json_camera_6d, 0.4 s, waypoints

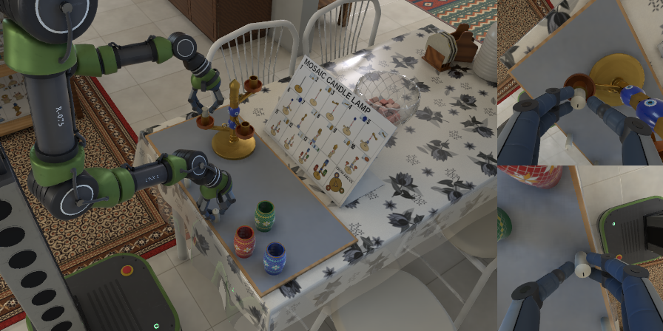R -92 134 1363, -3 69 72, -93 25 -28, 15, tips 0 -15 146, 12 17 146, -12 17 146. L -138 -184 1517, -7 66 74, 99 14 -3, 17, tips 0 18 145, 12 -16 147, -12 -16 147. Base. Camera 1892, 3 -69 -72
{"right": {"position": [-0.092, 0.134, 1.363], "rotation": [0.378, 0.676, -0.633, -0.925, 0.251, -0.284], "gripper": 0.015, "thumb": [0.000, -0.015, 0.146], "index": [0.012, 0.017, 0.146], "middle": [-0.012, 0.017, 0.146]}, "left": {"position": [-0.138, -0.184, 1.517], "rotation": [0.129, -0.734, 0.666, 0.989, 0.143, -0.035], "gripper": 0.017, "thumb": [0.000, 0.018, 0.145], "index": [0.012, -0.016, 0.147], "middle": [-0.012, -0.016, 0.147]}, "base": [0.000, 0.000, 0.000]}

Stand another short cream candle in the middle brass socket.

{"right": {"position": [-0.092, 0.133, 1.362], "rotation": [0.378, 0.676, -0.633, -0.925, 0.251, -0.284], "gripper": 0.012, "thumb": [0.000, -0.013, 0.145], "index": [0.012, 0.016, 0.146], "middle": [-0.012, 0.013, 0.146]}, "left": {"position": [-0.145, -0.171, 1.469], "rotation": [0.242, -0.710, 0.661, 0.968, 0.222, -0.116], "gripper": 0.029, "thumb": [0.000, 0.024, 0.145], "index": [0.012, -0.023, 0.146], "middle": [-0.012, -0.023, 0.147]}, "base": [0.000, 0.000, 0.000]}
